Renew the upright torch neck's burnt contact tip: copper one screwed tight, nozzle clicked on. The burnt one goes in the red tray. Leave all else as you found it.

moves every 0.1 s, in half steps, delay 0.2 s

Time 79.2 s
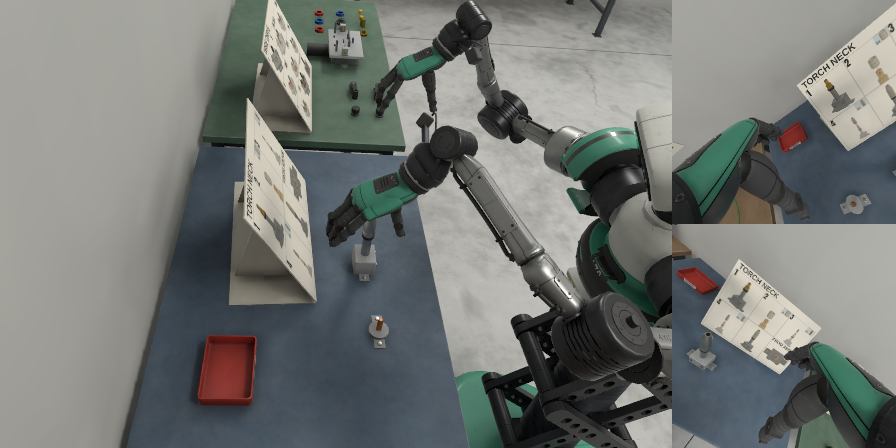C544 R555661513501600500400501493096t515488623i521606624m504606625r487607622l472604602e622678542 L529663416500600500600500508096t515512623i521394624m504394625r487393622l472396602e602644353

hold
R502492500 L502492500
R504476499e501480498 L502476500e509474502
R504460501500500502500e505462497 L504458501500500502500e516450504
R504446501e505452495 L506444500e516440506
R504448499e500452494 L506448500e513446509
R500452500e500454494 L500454500e511450510
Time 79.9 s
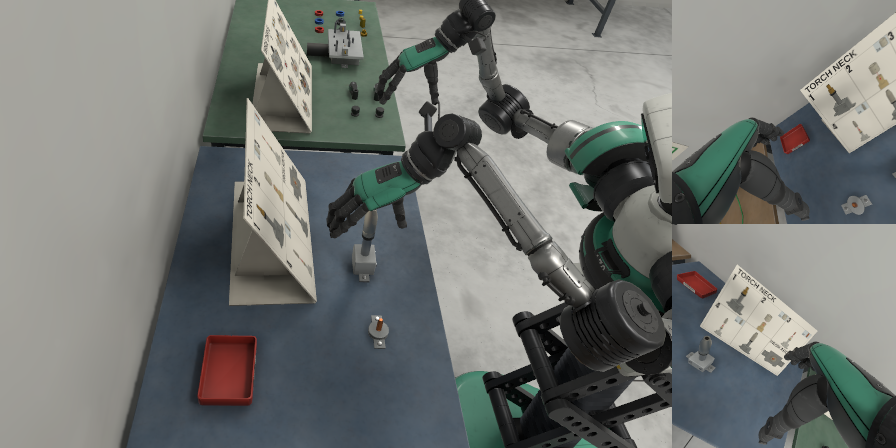C544 R556654513500600501400500493096t515488623i521606624m504606625r487607622l472604602e622674542 L529656416500600501600500508096t515512623i521394624m504394625r487393622l472396602e603638354

R496462499e503458495 L496462499e510454508
R496464499e505460495 L496466499e510456508
R498470499e505464497 L498470500e508460506
R500482500500500498500e510474498 L498482500500500498500e505468503
R500496500e506488500 L500498498
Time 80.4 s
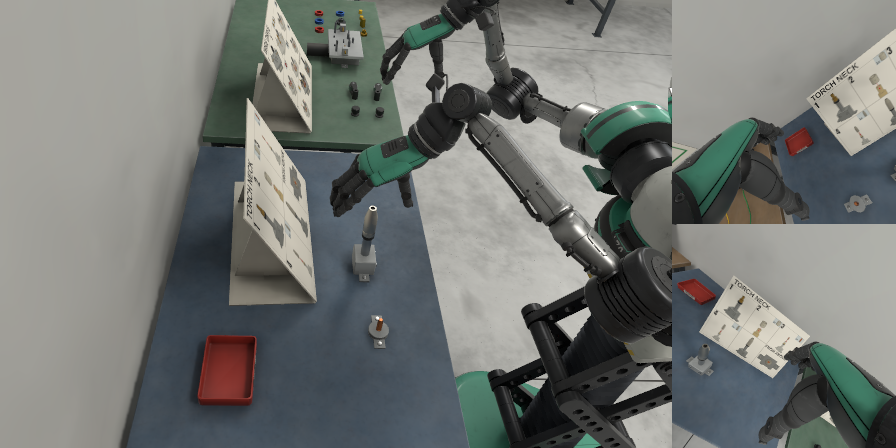C544 R556642513500600500400500493096t515488623i521606624m504606625r487607622l472604602e622662540 L529645416500600501600500508096t515512623i521394624m504394625r487393622l472396602e607625356

Re502502500
hold
hold
L500496500
L502496501
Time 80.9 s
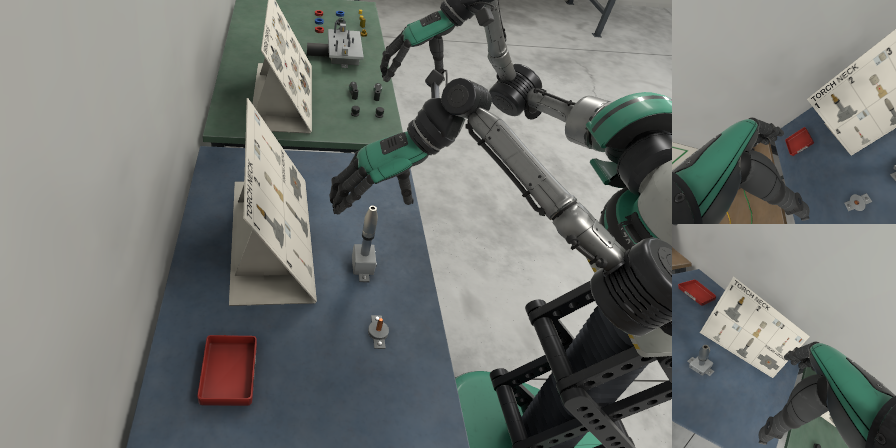C544 R555642513501600500400501493096t515488623i521606624m504606625r487607622l472604602e623659540 L529644416501600500600499508096t515512623i521394624m504394625r487393622l472396602e607621356

L503498503504500501500
L504502509510498499500
L505504513517498496500e503500489
L509504518525496494500e506496484
R500498500 L515502525533494492500e505502480
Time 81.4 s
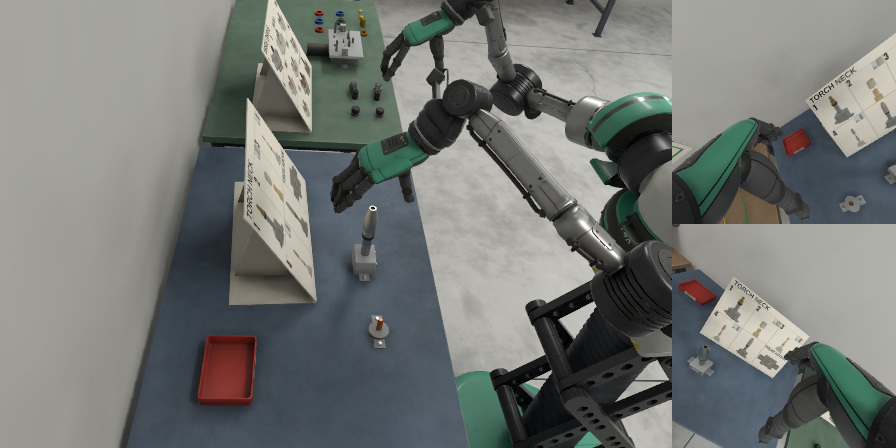C544 R556641513501600500400501493096t515488623i521606624m504606625r487607622l472604602e623659539 L529644417501600505600498509096t515512623i521394624m504394625r487393622l472396602e607622356

L521502532541492490500e502508477
L523498535548490486500e503510472
L527492541555488480500e507510469
L531486542561484474500e510510465
L537476540568480468500e510512460
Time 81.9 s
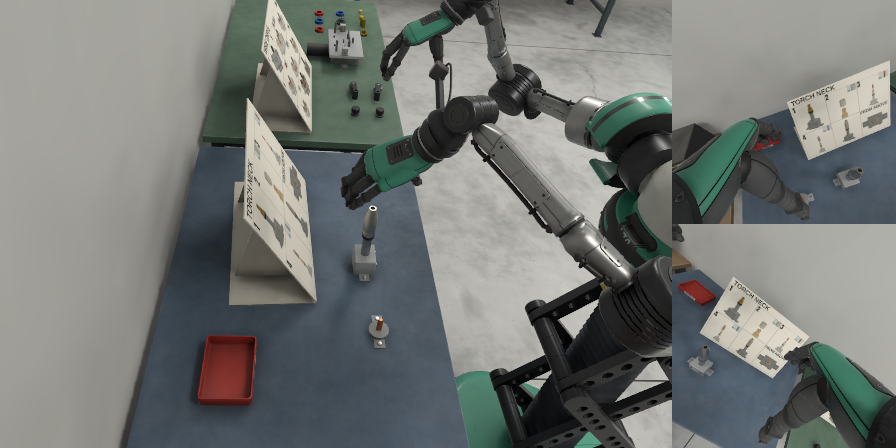C544 R555641513501600500400501493096t515488623i521606624m504606625r487607622l472604602e623659539 L534644427510591540598484513096t515512623i521394624m504394625r487393622l472396602e608623350

L540464537573478461500e512516458
L541454531576474452500e515518455
L539440523581472444500e517516454
L536432511585470435500e521518451
L531426498586470424500e525518450
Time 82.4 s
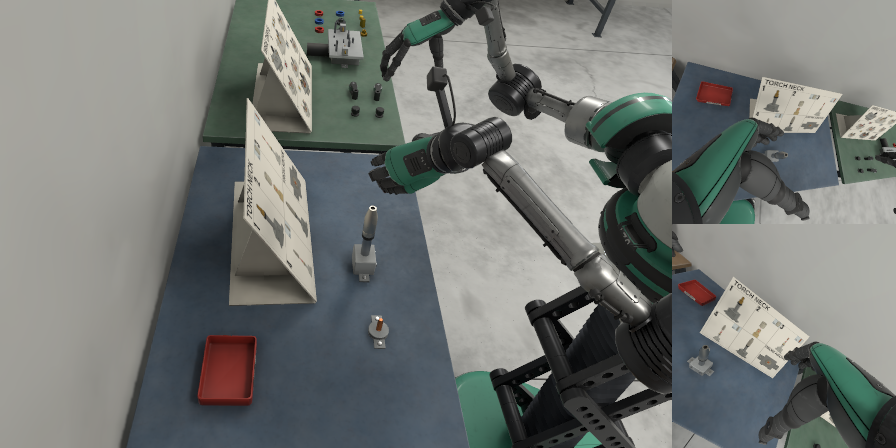C544 R555641513501600500400501493096t515488623i521606624m504606625r487607622l472604602e623659539 L544634439519542589582443509096t515512623i521394624m504394625r487393622l472396602e611626340

L525420483586470416500e530522447
L514420467586470410500e530526449
L502420452588474409500e533528450
L488424435589476411500e537526451
L475432418588474416500e537524458
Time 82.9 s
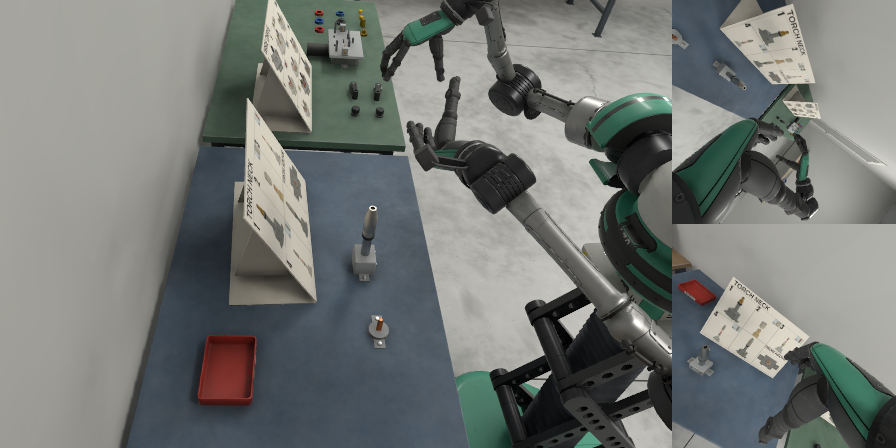C544 R555641513501600500400501493096t515488623i521606624m504606625r487607622l472604602e623659539 L549611435490460591526411463096t515512623i521394624m504394625r487393622l472396602e618631326

L463448404587472420500e536526456
L453470390584468425500e537526460
L448496379578464424500
L451526372571462424500
L461546370566462425500e542526469
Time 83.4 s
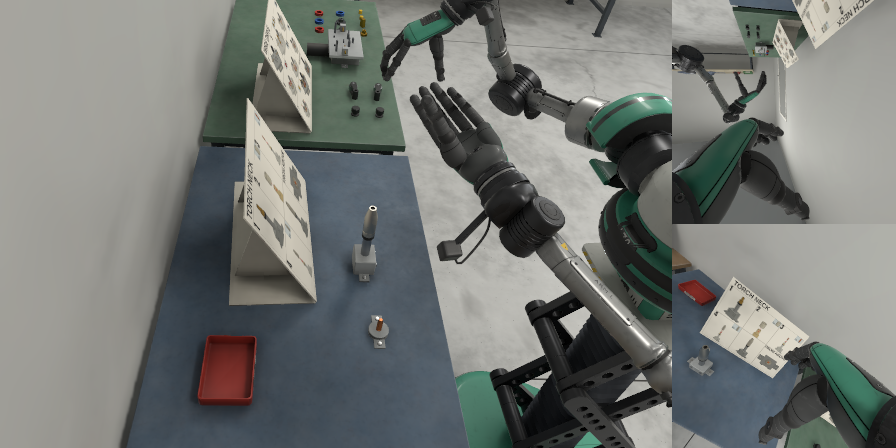C544 R555641513501600500400501493096t515488623i521606624m504606625r487607622l472604602e623659539 L538597409429438534491460409096t515512623i521394624m504394625r487393622l472396602e628637315

L470568367560464427500e547528467
L486584372553464426500e552524468
L502592378548466428500e553518472
L520596392542470431500e552516476
L536600408538474432500e552516478
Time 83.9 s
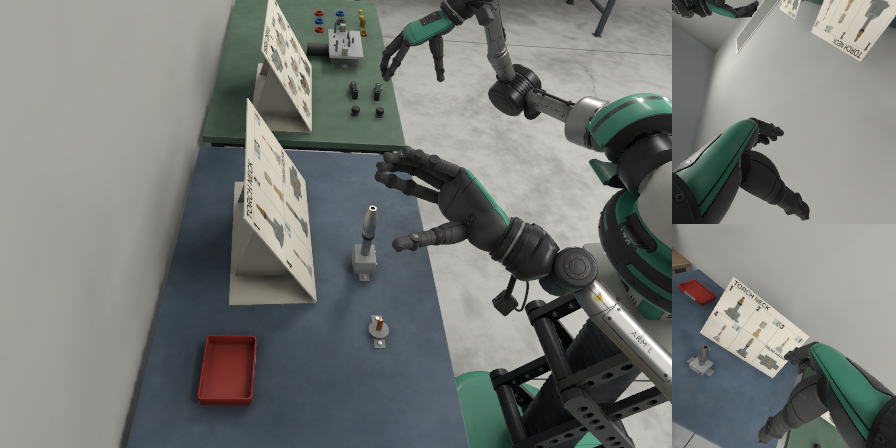C544 R555641513501600500400501493096t515488623i521606624m504606625r487607622l472604602e623659539 L529616372402497482517514402096t515512623i521394624m504394625r487393622l472396602e640643306

L553600426534478431500e555508480
L568594441530484432500e552504485
L578584457527488435500e548502488
L585578470525492438500e547502490
L591566483523494443500
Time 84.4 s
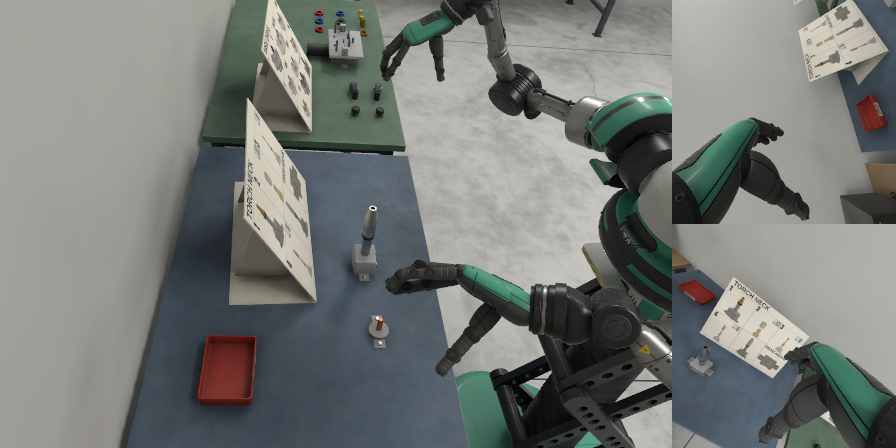C544 R555641513501600500400501493096t515488623i521606624m504606625r487607622l472604602e623659539 L543644351425560473548523416096t515512623i521394624m504394625r487393622l472396602e655646300

L593554491520498448500
L590542498518500450500
L587532501517502454500
L582524504514504459500
L576516505511506464500
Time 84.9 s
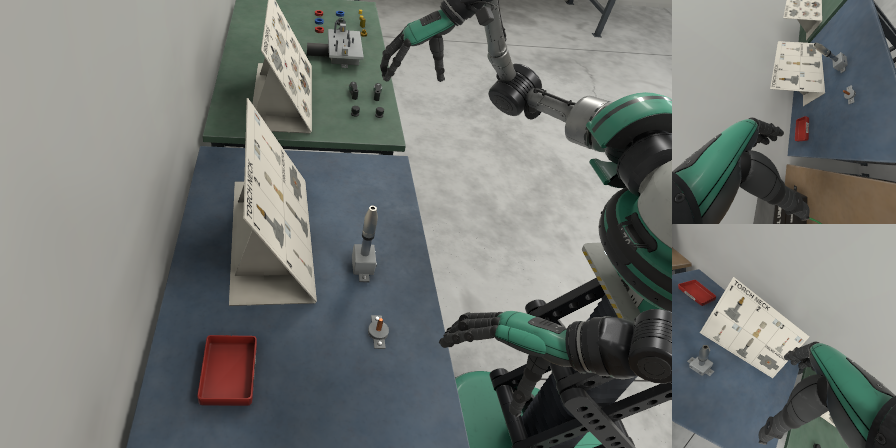C544 R555641513501600500400501493096t515488623i521606624m504606625r487607622l472604602e623659539 L569661348464592486560512421096t515512623i521394624m504394625r487393622l472396602e668646298

L568510507511506468500
L558504508510504473500
L547502507507504478500
L536500505506504482500
L527500501505504486500
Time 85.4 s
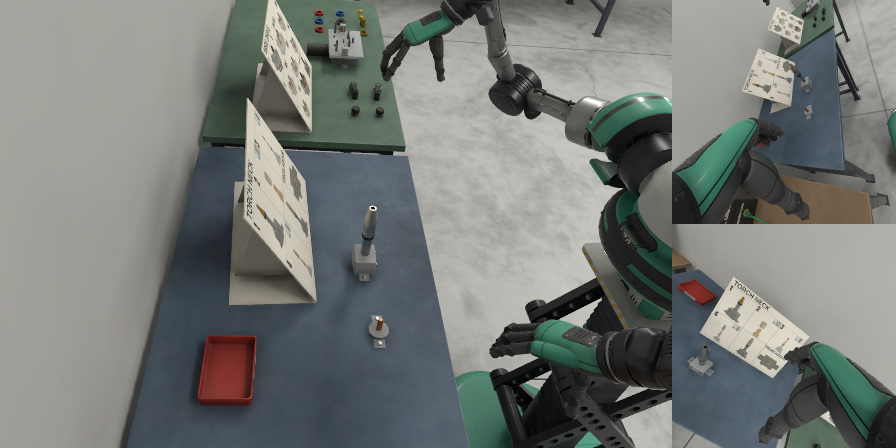C544 R555641513501600500400501493096t515488623i521606624m504606625r487607622l472604602e623659539 L589665350492600497558502419096t515512623i521394624m504394625r487393622l472396602e675644298

L516500500
hold
hold
hold
B501499500
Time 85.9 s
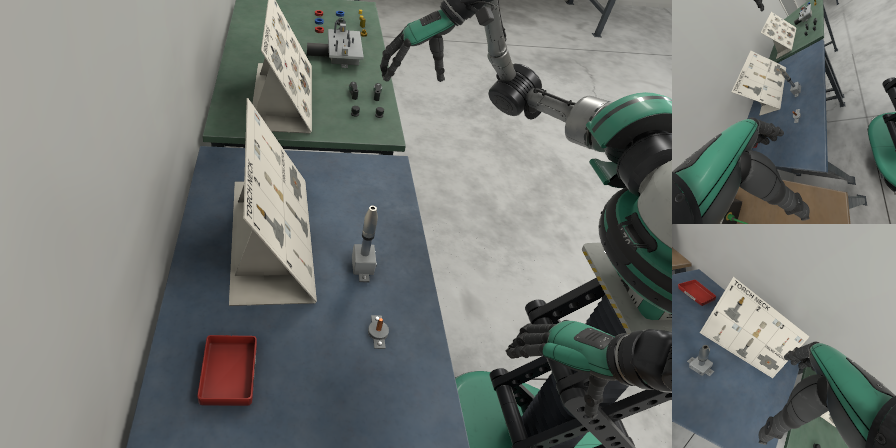C544 R555641513501600500400501493096t515488623i521606624m504606625r487607622l472604602e623659539 L594665351499600500556500417096t515512623i521394624m504394625r487393622l472396602e678644298

B506493499
B513483497
L494500508500500498500 B521473496
L491498513 B529465494
B535458493
B538453492
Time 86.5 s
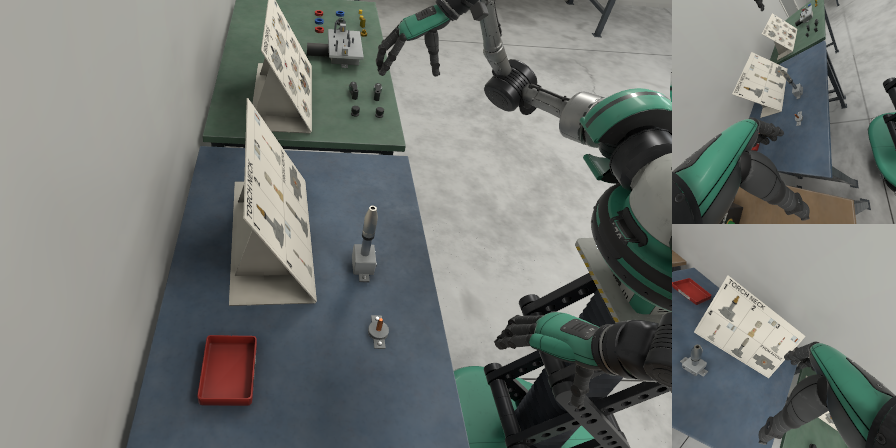C544 R552640518501600501400501493096t515488623i521606624m504606625r487607622l472604602e618659546 L589665356499600500556501417096t515512623i521394624m504394625r487393622l472396602e671644304

B538451492
B538453492
B535457493
B531462494
B524469495
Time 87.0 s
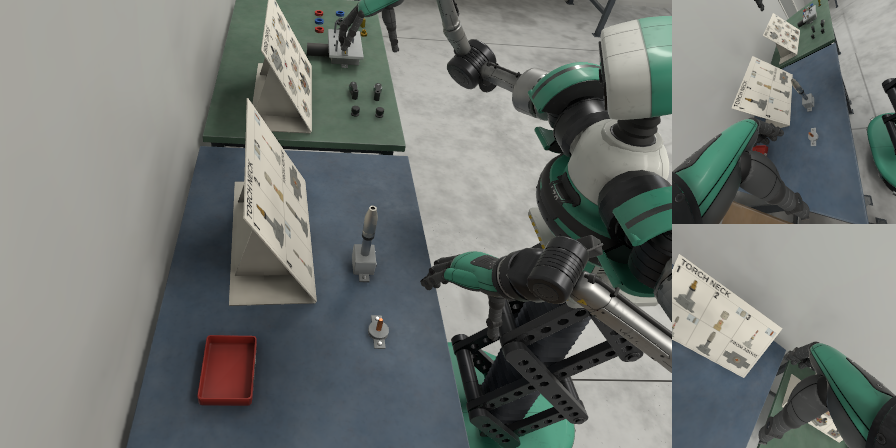C544 R532641546501600500400501496096t515488623i521606624m504606625r487607622l472604602e600659570 L565665383500600500553500415096t515512623i521394624m504394625r487393622l472396602e646644327

B517479497
B508490498
hold
hold
hold
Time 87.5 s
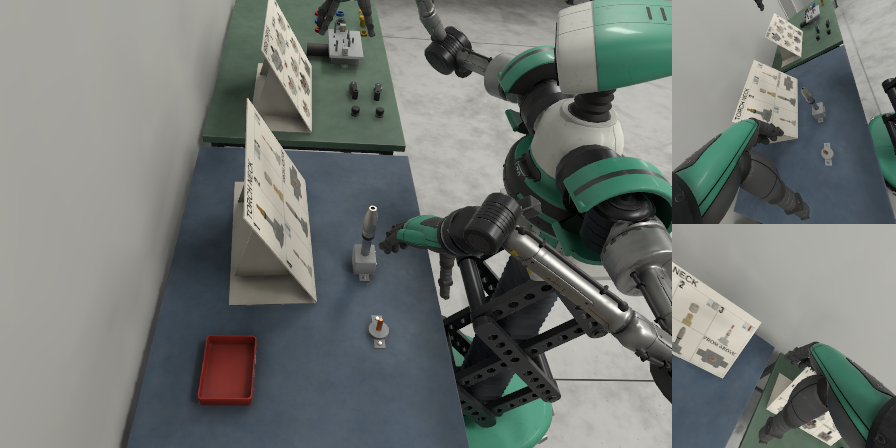C544 R521642562502600500400502498096t515488623i521606624m504606625r487607622l472604602e590659585 L551665399501600499552499415096t515512623i521394624m504394625r487393622l472396602e632644340

hold
hold
hold
L502500499
hold
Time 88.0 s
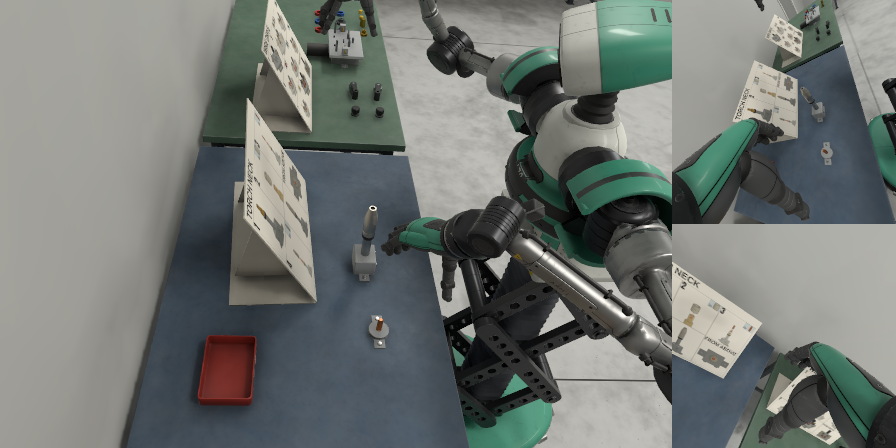C544 R522641561501600500400501498096t515488623i521606624m504606625r487607622l472604602e590659585 L552665398500600500552500415096t515512623i521394624m504394625r487393622l472396602e632644340

hold
hold
E505502
E526512
E558527
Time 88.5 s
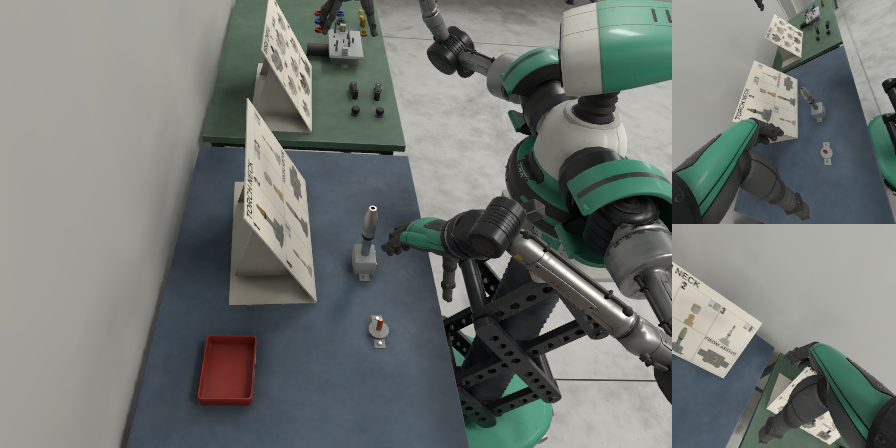C544 R522641561501600500400501498096t515488623i521606624m504606625r487607622l472604602e590659584 L552665397500600500552500415096t515512623i521394624m504394625r487393622l472396602e632644340

E591542
E612552
E616554
E600547
E569532
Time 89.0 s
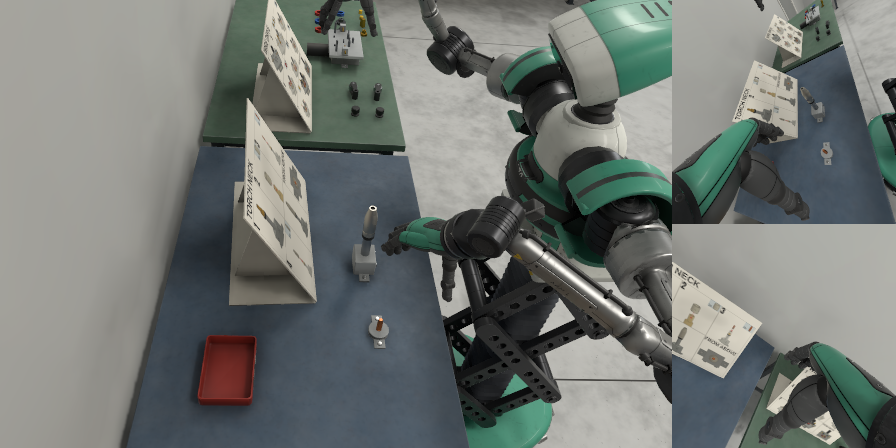C544 R522641561501600500400501498096t515488623i521606624m504606625r487607622l472604602e590659584 L552665397500600500552500415096t515512623i521394624m504394625r487393622l472396602e632644340

hold
hold
hold
hold
hold
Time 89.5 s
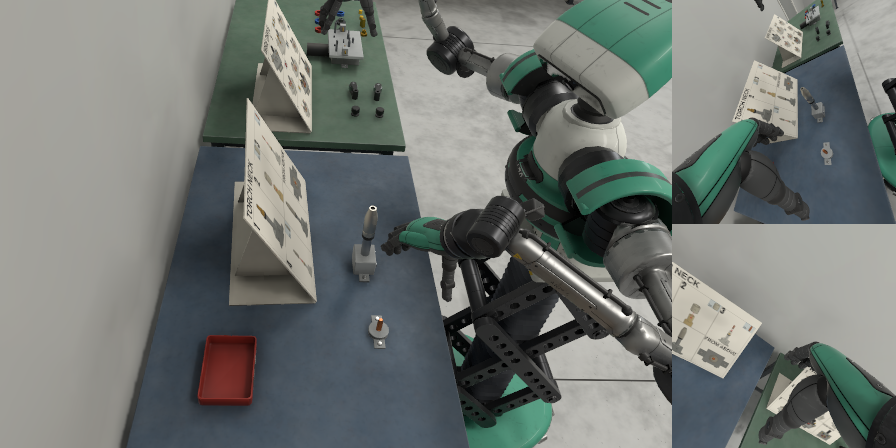C544 R522641561501600500400501498096t515488623i521606624m504606625r487607622l472604602e590659584 L552665397500600500552500415096t515512623i521394624m504394625r487393622l472396602e632644340

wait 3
Ri501500500r500487501l500497502
Ri502500500m501500500r500460494l502476507
Ri502500500m502500500r502440468l506444494
Rm502500500r503451451l507440465
Rr503478455l504465454
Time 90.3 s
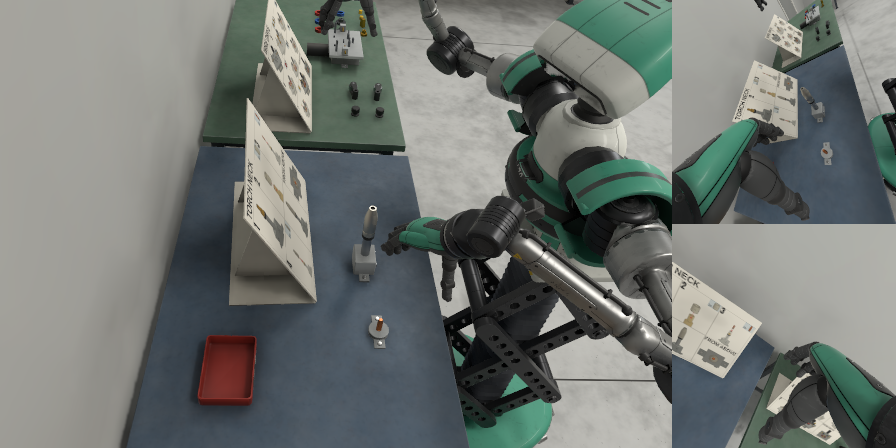C544 R522641561501600500400501498096t515488623i523605624m505606625r487575619l473587609e590659584 L552665398500600500552500415096t515512623i521394624m504394625r487393622l472396602e632644340

Rl501493468
Rl500501487
Rr500500498
Rr500500499l501500498 Lm500503500
Li498500500m500520498r500513501l500503502
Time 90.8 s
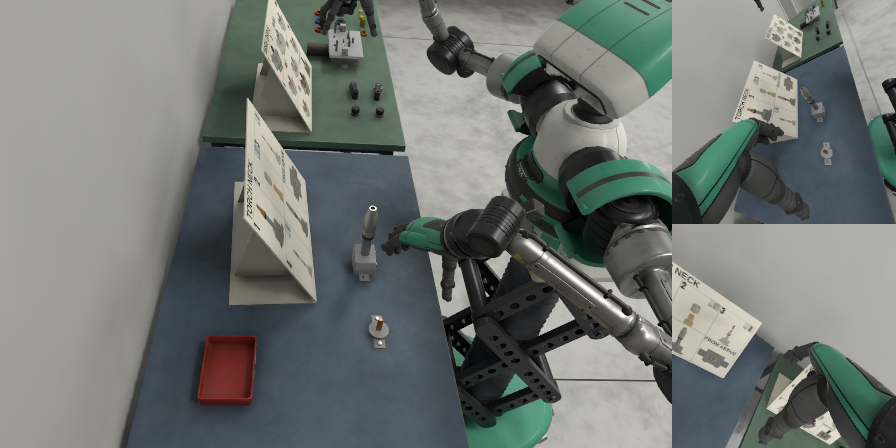C544 R522641561501600500400501498096t515488623i523606624m506606625r490540567l478539562e590659584 L552665398500600500552500415096t515512623i521394624m504394625r487393622l472396602e632644340

Rl500501499 Li496500500m500547483r500540494l502524507
Li495500500m502555459r502560468l506556494
Lm503537455r503549451l507560465
Li498500500m502513469r503522455l504535454
Lr501504477l501507469
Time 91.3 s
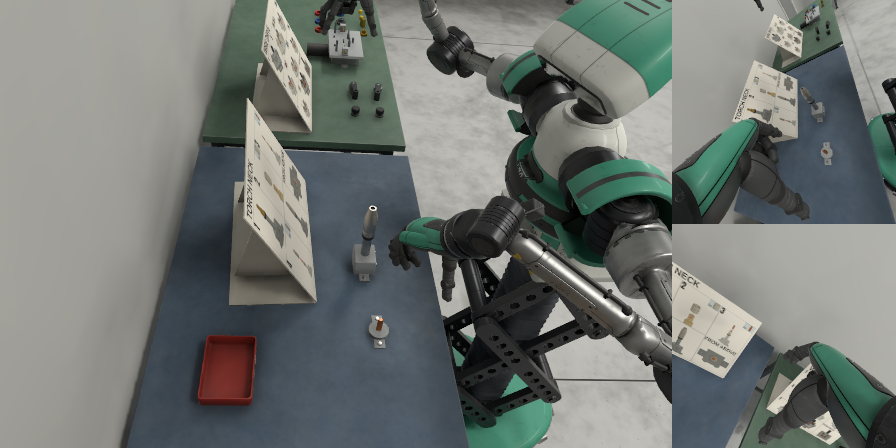C544 R522641561501600500400501498096t515488623i523606624m506606625r490540566l479539560e590659584 L552665398500600500552500415074t515512623i516395624m505451595r488449601l476442604e632644340

Ll500499487
Rt500501500i500497501m500499500 Lt500499500i500501500r500500497l501499495
R503506486t500506501i500490501m500493500e505498504 L500504500500504500500t500494502i500507502
R507514466t500512501i500486501m500488500e513494510 L500508500500512500500t500489501i500512501
R511522440t500514501i501488500m500488500e520492515 L502516501500520500500t500486500i500515497
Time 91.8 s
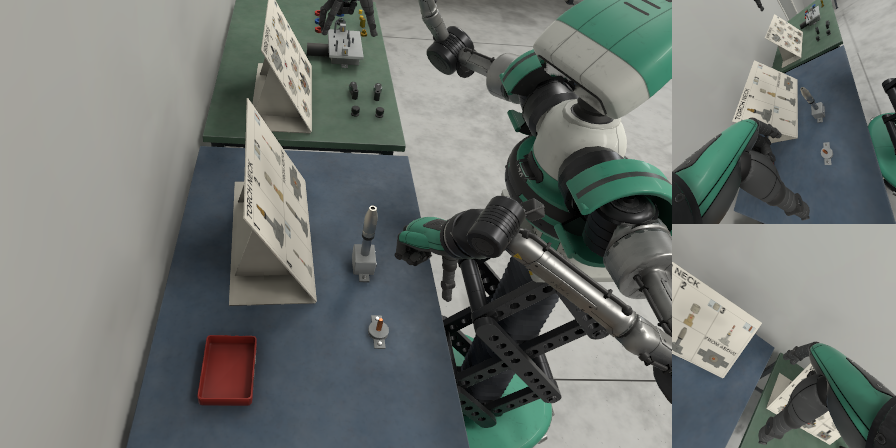C544 R522641561501600500400501498096t515488623i523603625m506606625r490540566l479539560e590659584 L552665398500600500552500414070t515511623i515396624m506456575r490460567l479461561e632644340

R514530417t500511500i501489500m500488500e520484515 L501520503500528500500t500489498i500511494
R517538405t500509500i500489500m500488500e511482509 L500524500500530500500t500491493i500511486
R518538404t500511500i500489500m500488500e496490498 L500522500500528500500t500489486i501511486
R517538404t500511500i500496500m500489500e479502487 L500518500500522500500t500490485i501510490
R516538403t500504500i500496500m500495500e473498482 L499512502500516500500t501490489i501510496
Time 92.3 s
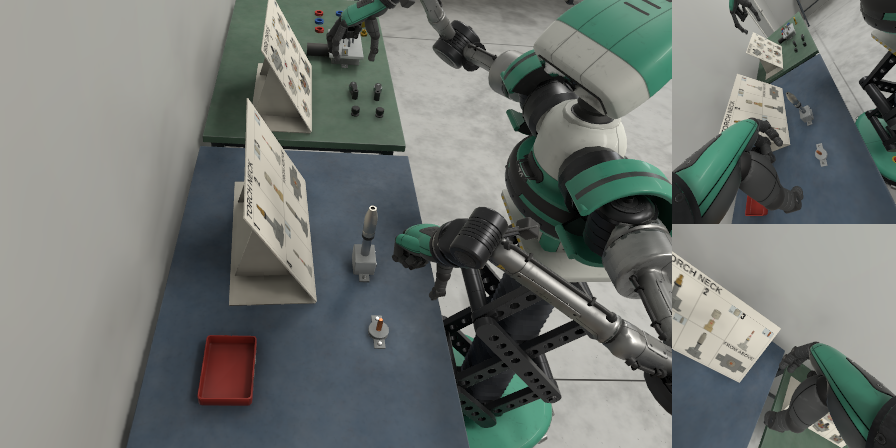C544 R525649542501600501400501498062t515507624i524582626m506585625r490540566l479539560e594656587 L552670398500600500532500405040t516492620i516419614m506456575r490460566l479461560e629645340

R516540403t500503500m500497500e466502478 L499508502500510500500t501489495i500506499
R518538404t500501500e463498474 Lt501490499i501505500
R517538404t501512499i499494499m500493499r500501498l500500498e459498468 Lt500497500i500504500
R518536404499500502500t500502500i500500499m500499500r500500499l500499500e457488463 L501498498500500500500
R517538404i500501500m500501500e453494457 Lt500501500i500502500
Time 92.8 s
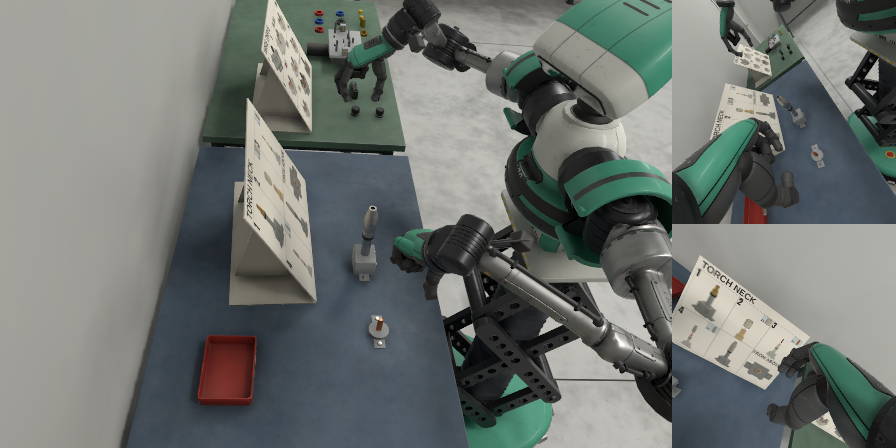C544 R530660516501600501400501498046t515515624i524577626m506577625r490540566l479539560e586656582 L552672398500600500522500402017t517476607i517431608m506456575r490460566l479461560e627646340

R517538404r500500501l500500501e452488453 Lt500497500
R517538404e453480446 L500498500t501496500
R517538405e454478443 Lt500498499i500503499m500500499l500500499
R517540405e455480436 Lt500501500i500501500
R517540405e457480431 Lt500499500
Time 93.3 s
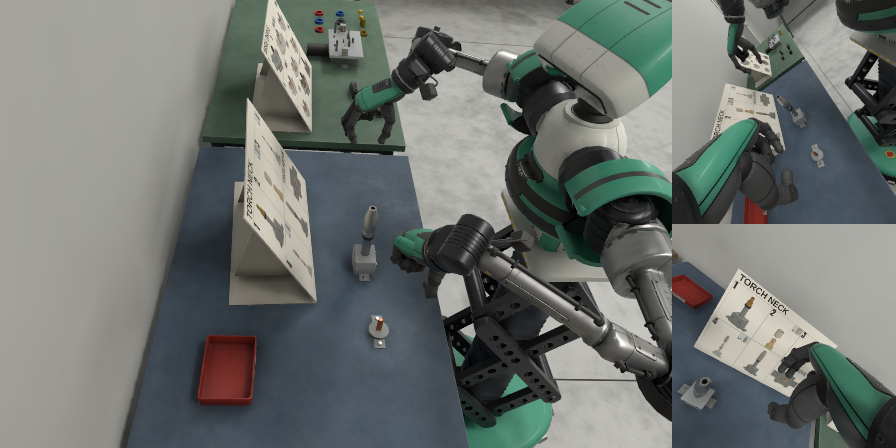C544 R534670490500600500400500498045t515517624i523576625m506576625r490540566l478539560e574653571 L552672398500600500522500402014t517474607i517433608m506456575r490460566l479461560e627646340

R516546418499502502500e464492434 Li500499500m500500501
R514552434e474510446
R508552460e487520469
R502546486
R500530500
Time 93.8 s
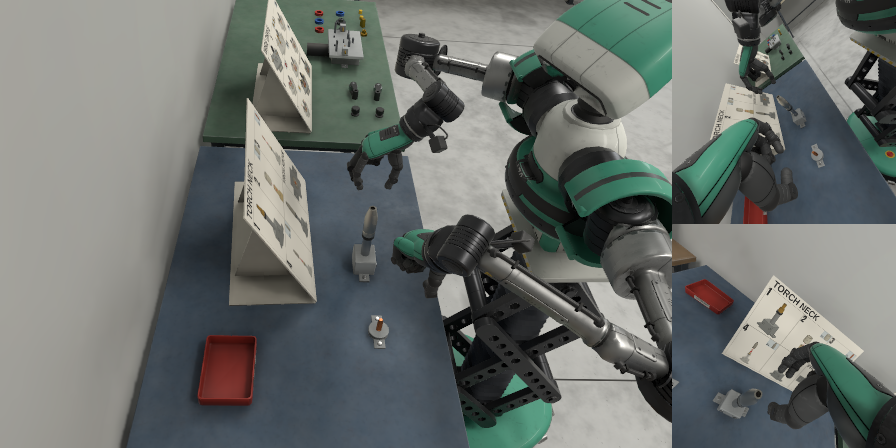C544 R538682468500600500400500499045t515517624i523576625m506576625r490540566l478539560e563650554 L552672398500600500522500402012t517472607i517434608m506456575r490460566l479461559e627646340

R501512503
hold
hold
R501504498500488500500
R503512499500474500500
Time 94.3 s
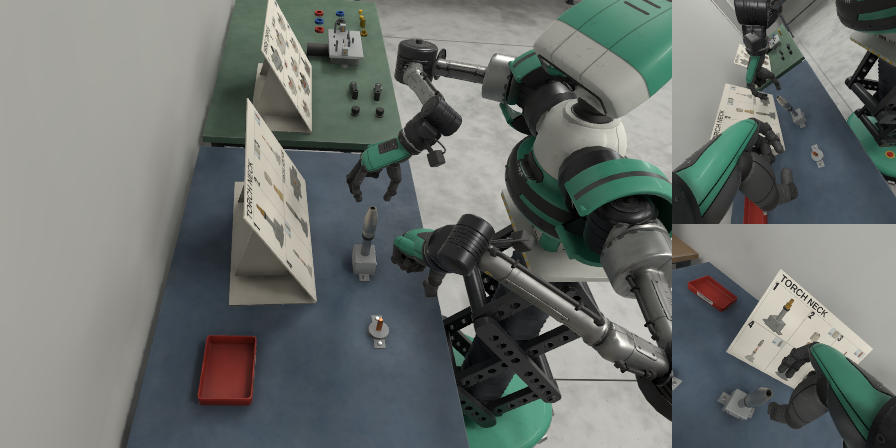C544 R538688468500600500400500499045t515517624i523576625m506576625r490540566l478539560e563653553 L552672398500600500522500402012t517472607i517434608m506456575r490460566l479461559e627646340

R504522500500458500500
R504530500500450500500
R503532499500448500500
R501534498500452500500
R501534498500456500500e521510532
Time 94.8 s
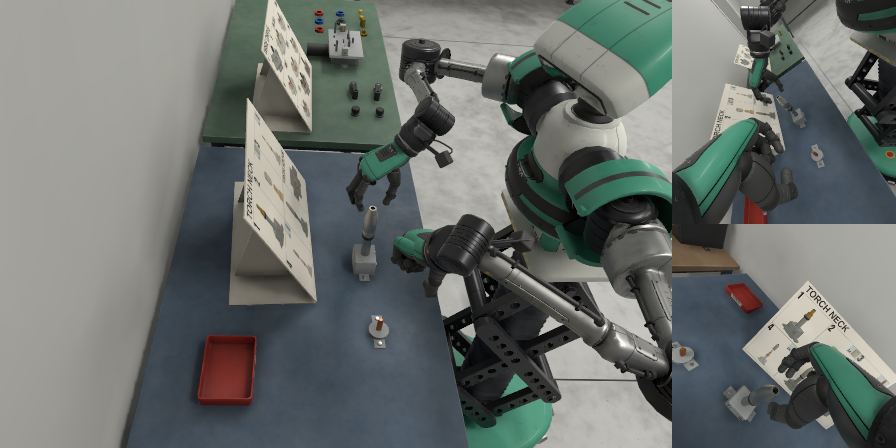C544 R539693467500600500406500467045t515517624i523576625m506576625r490540566l478539560e567656559 L552672398500600500522500402012t517472607i517434608m506456575r490460566l479461559e627646340

R500534500500460500500e519510527
R499534502498460499500e519510523
R499534502498462499500
R499532502500464500500
R500528500500468500500
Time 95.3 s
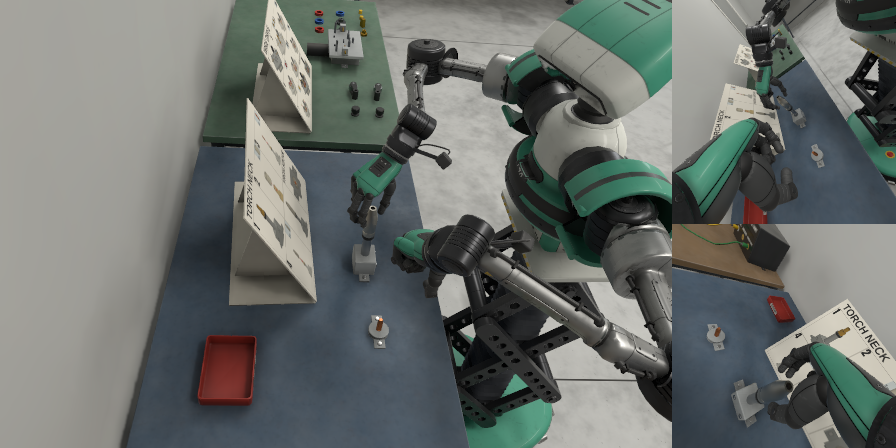C544 R539702467500600500426500433045t515517624i523576625m506576625r490540566l478539560e572659567 L552672398500600500522500402012t517472607i517434608m506456575r490460566l479461559e627646340

R498522499498476499500
R500516500498482499500
R499508502500490500500
hold
R500498500
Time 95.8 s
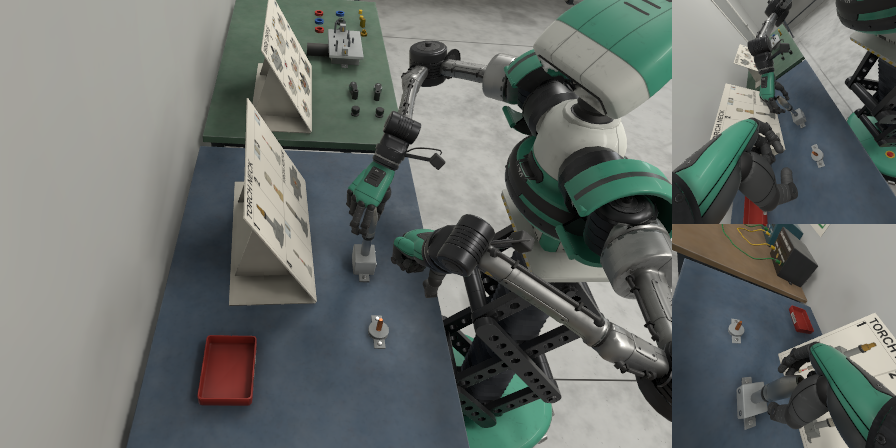C544 R539708467500600500444500417045t515517624i523576625m506576625r490540566l478539560e574662569 L552672398500600500522500402012t517472607i517434608m506456575r490460566l479461559e627646340

hold
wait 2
R502504501t500507500i500495500m500495500
R503508503t500512500i500489500m500489500
R503508503t500513500i500488500m500488500
Rt500511500i500488500m500488500
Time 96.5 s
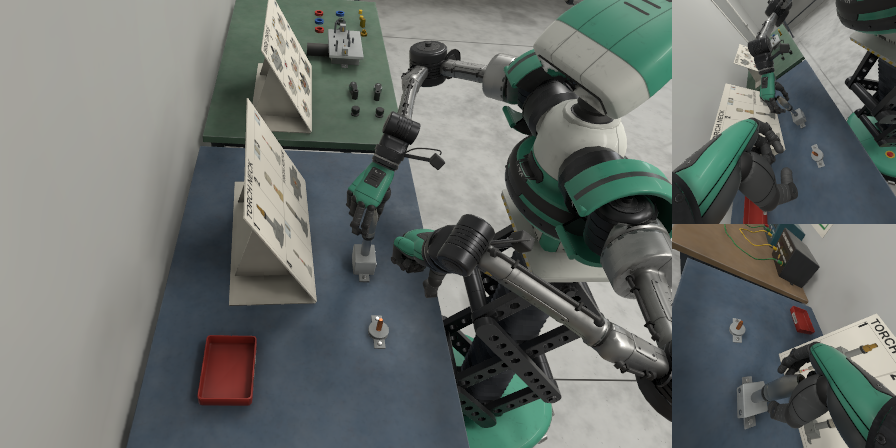C544 R539709467500600500444500417038t515520625i523573625m506574625r490540566l478539560e574662569 L552672398500600500522500402012t517472607i517434608m506456575r490460566l479461559e627646340

Rt501506498i500499499m500500499r500500499l501500499
Rt502519493i499494497m500496496r500500497l501500497
Rt503531486i498488494m500489493
Rt503532486i498486495m500488494r500500497l501500497
Rt503533486i497483494m499486494r500500497l501500497
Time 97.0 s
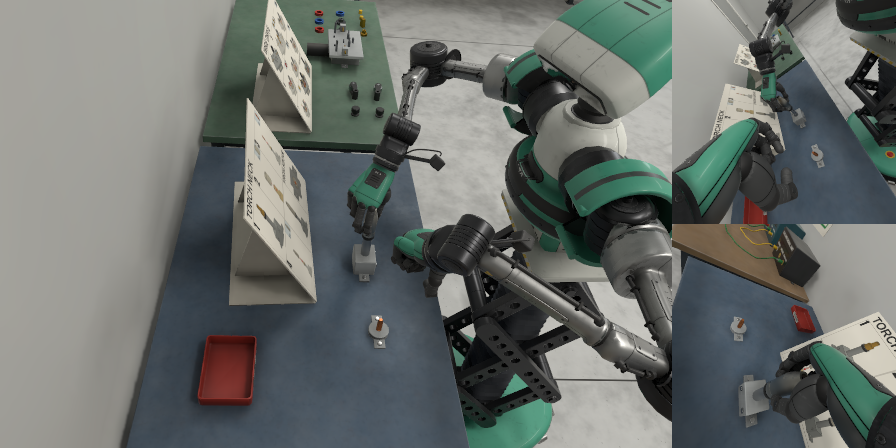C544 R539710468500600500444500417022t515528624i524565625m506564624r490540564l479539558e575662570 L552672398500600500522500402012t517472607i517434608m506456575r490460566l479461559e627646340

hold
Rr500500497l500500498
Rl500500498
Rm500486495r499500497l500500498
hold
hold
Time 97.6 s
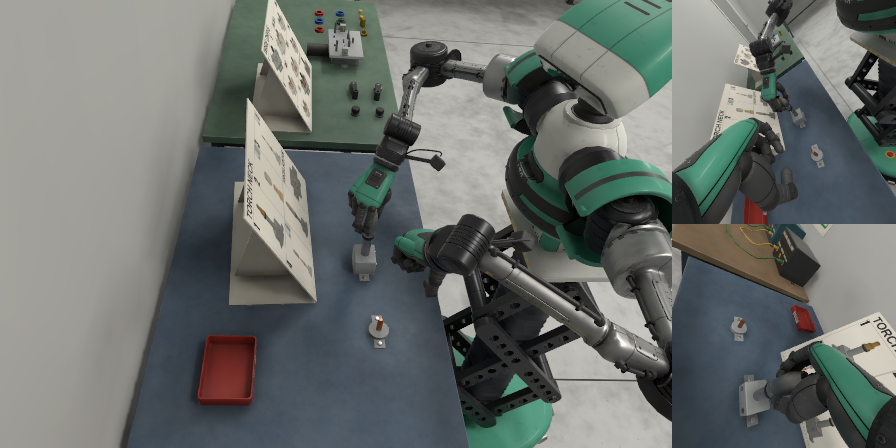C544 R540710467500600500444500417020t515529624i523565624m505564624r491540559l479539554e575662570 L552672398500600500522500402012t517472607i517434608m506456575r490460566l479461559e627646340

R499496497r500501499l500501499
R499494497
R499492497
R498488499r500501499l500501499
R499482497
R499478497
R499472497t503533486m500486493r500502499l500501500
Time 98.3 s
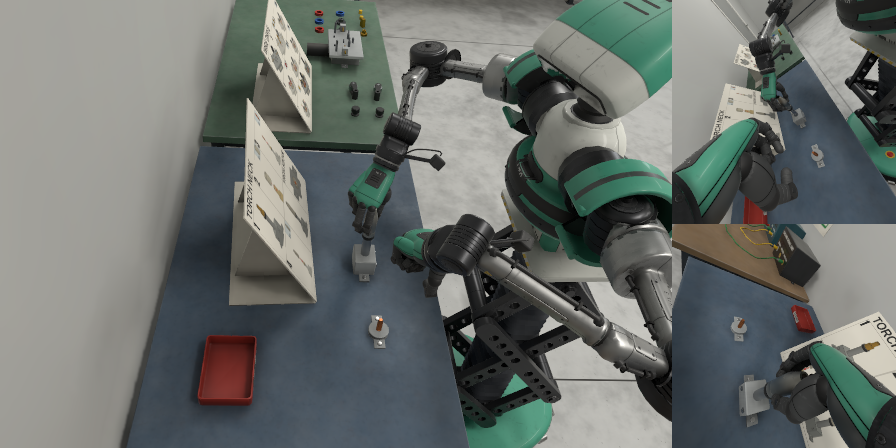C544 R540710468501600500444500417020t515529624i523565625m505564625r490541557l478541552e575662570 L552672398500600500522500402012t517472607i517434608m506456575r490460566l479461559e627646340

R499466497
R499462497
R501466498
R500464500
R500454500e496474500
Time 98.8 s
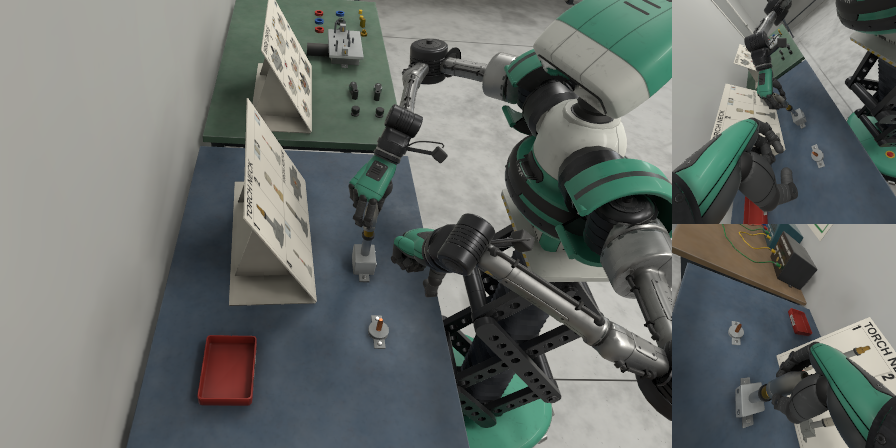C544 R539704467500600500444500417020t514530624i523565625m505564625r490543556l478542551e574660570 L552672398500600500522500402012t517472607i517434608m506456575r490460566l479461559e627646340

R502434501
R502418505
R503414520
R504426545
R505454573
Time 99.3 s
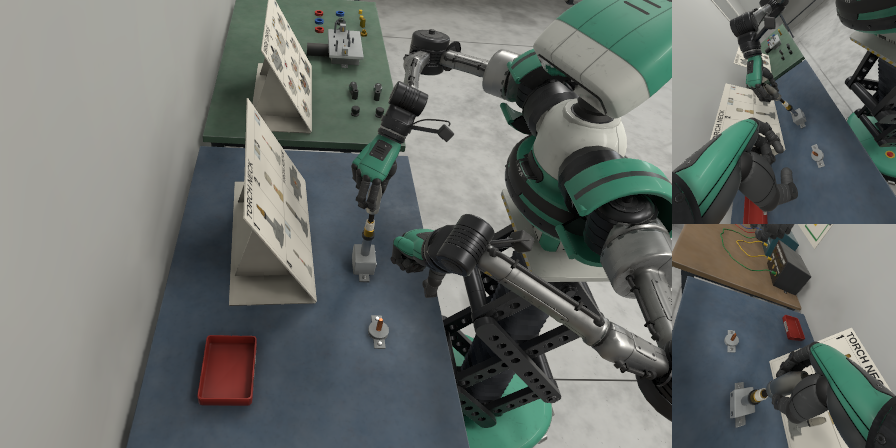C544 R539689468500600500444500417020t514530624i523565625m505564625r490543556l478542551e573653569 L552672398500600500522500402012t517472607i517434608m506456575r490460566l479461559e627645340

R506482593
R506496602
R506498602 L500500504500502500500
R506498602 L498502516500508500500
R506498602500500500500 L493508534500516500500
